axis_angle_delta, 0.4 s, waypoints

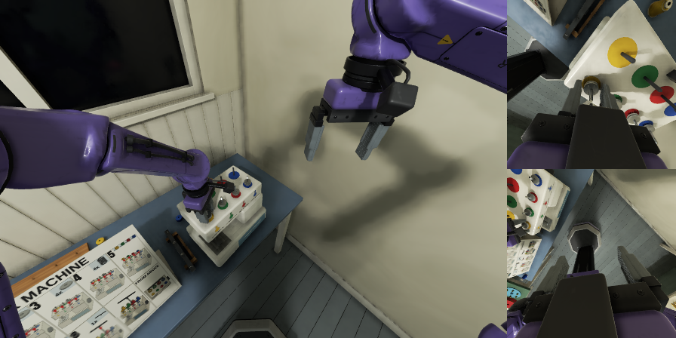R 389 -170 1267, 0 0 -100, 0 -100 0, 94. L 442 142 980, 0 0 -100, 98 -22 1, 37. Base. Camera 133 -2 1465, 73 -2 -68, -3 -100 0

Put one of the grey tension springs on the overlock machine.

right position: 0.0 0.0 0.0
left position: 0.0 0.0 2.2; gripper: 3.6
base: 0.0 0.0 0.0
